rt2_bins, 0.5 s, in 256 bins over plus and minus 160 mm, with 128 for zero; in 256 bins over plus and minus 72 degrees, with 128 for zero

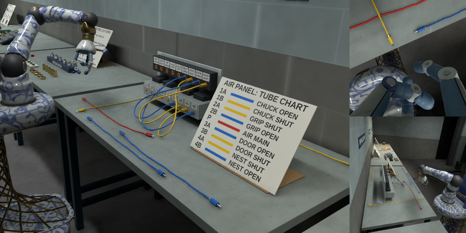R 338 -137 200, -31 -25 -92, -69 -61 40, 29, tips 0 29 102, 17 10 146, -17 9 146. Base. Camera -287 -1720 609, 56 75 -36, 81 -59 2

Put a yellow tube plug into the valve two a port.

0 122 133 50 120 142 81 204 128 128 128 128 128 128 128 128 128 128 128 128
